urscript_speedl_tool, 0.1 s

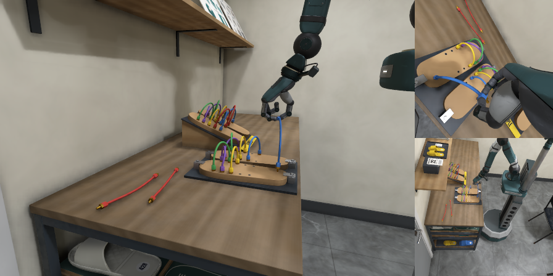R 230 140 786, 25 96 10, -96 23 17, 2, tips 18 34 107, 18 57 108, 6 44 65. Base. Camera 307, 0 25 97, 100 -1 0

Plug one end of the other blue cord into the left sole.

speedl(in_tool([-0.143, 0.024, 0.152, -0.40, -0.38, 0.12]), a=5)
rq_move(255)
set_thumb([0.000, 0.000, 0.000])
set_index([0.000, -0.010, 0.000])
set_middle([0.000, 0.000, 0.000])
set_base([0.000, 0.000, 0.00])
